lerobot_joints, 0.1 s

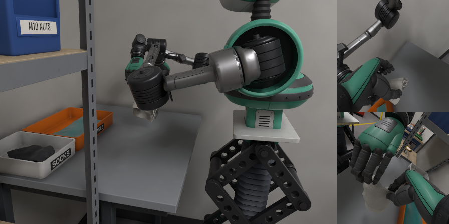R joints 62 45 -44 84 102 -97 -56, 477 -195 212, -14 -1 -99, -5 100 0, 4, tips 17 31 125, 22 49 125, 6 52 127, -12 47 122, -28 49 109. L joints 73 13 -70 102 73 -63 -15, 382 -175 228, 18 -12 -98, 9 99 -11, 61, tips 15 -9 124, 21 -85 126, 4 -85 125, -12 -85 121, -28 -87 109. Torso joints 307. Base. Camera 106 942 470, 20 -94 -29, -97 -22 5
{"right_j1.pos": 62.2, "right_j2.pos": 44.6, "right_j3.pos": -43.9, "right_j4.pos": 83.9, "right_j5.pos": 101.6, "right_j6.pos": -97.1, "right_j7.pos": -55.9, "right_grip.pos": 4, "right_thumb_x.pos": 17.0, "right_thumb_y.pos": 31.4, "right_thumb_z.pos": 124.8, "right_index_x.pos": 21.8, "right_index_y.pos": 49.4, "right_index_z.pos": 125.4, "right_middle_x.pos": 5.8, "right_middle_y.pos": 52.0, "right_middle_z.pos": 127.1, "right_ring_x.pos": -12.5, "right_ring_y.pos": 47.3, "right_ring_z.pos": 121.9, "right_little_x.pos": -27.9, "right_little_y.pos": 49.1, "right_little_z.pos": 109.1, "left_j1.pos": 73.4, "left_j2.pos": 13.2, "left_j3.pos": -70.5, "left_j4.pos": 102.4, "left_j5.pos": 72.6, "left_j6.pos": -63.4, "left_j7.pos": -15.3, "left_grip.pos": 63, "left_thumb_x.pos": 15.1, "left_thumb_y.pos": -8.7, "left_thumb_z.pos": 124.4, "left_index_x.pos": 20.9, "left_index_y.pos": -84.5, "left_index_z.pos": 125.7, "left_middle_x.pos": 4.0, "left_middle_y.pos": -84.6, "left_middle_z.pos": 125.4, "left_ring_x.pos": -12.3, "left_ring_y.pos": -85.0, "left_ring_z.pos": 121.4, "left_little_x.pos": -27.8, "left_little_y.pos": -87.3, "left_little_z.pos": 109.3, "t1.pos": 307.5, "forward.pos": 0.0, "left.pos": 0.0, "turn_left.pos": 0.0}

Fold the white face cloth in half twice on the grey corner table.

{"right_j1.pos": 62.3, "right_j2.pos": 44.6, "right_j3.pos": -44.0, "right_j4.pos": 84.0, "right_j5.pos": 101.5, "right_j6.pos": -97.2, "right_j7.pos": -55.8, "right_grip.pos": 0, "right_thumb_x.pos": 20.7, "right_thumb_y.pos": 72.2, "right_thumb_z.pos": 104.7, "right_index_x.pos": 17.8, "right_index_y.pos": 26.4, "right_index_z.pos": 113.3, "right_middle_x.pos": 4.9, "right_middle_y.pos": 38.0, "right_middle_z.pos": 119.8, "right_ring_x.pos": -12.5, "right_ring_y.pos": 47.3, "right_ring_z.pos": 121.9, "right_little_x.pos": -27.8, "right_little_y.pos": 49.6, "right_little_z.pos": 109.0, "left_j1.pos": 69.9, "left_j2.pos": 18.2, "left_j3.pos": -68.7, "left_j4.pos": 103.2, "left_j5.pos": 80.5, "left_j6.pos": -57.6, "left_j7.pos": -31.0, "left_grip.pos": 64, "left_thumb_x.pos": 15.2, "left_thumb_y.pos": -8.0, "left_thumb_z.pos": 124.3, "left_index_x.pos": 20.9, "left_index_y.pos": -85.0, "left_index_z.pos": 125.7, "left_middle_x.pos": 4.0, "left_middle_y.pos": -84.9, "left_middle_z.pos": 125.4, "left_ring_x.pos": -12.2, "left_ring_y.pos": -85.8, "left_ring_z.pos": 121.2, "left_little_x.pos": -27.6, "left_little_y.pos": -87.1, "left_little_z.pos": 109.3, "t1.pos": 307.3, "forward.pos": 0.0, "left.pos": 0.0, "turn_left.pos": 0.0}
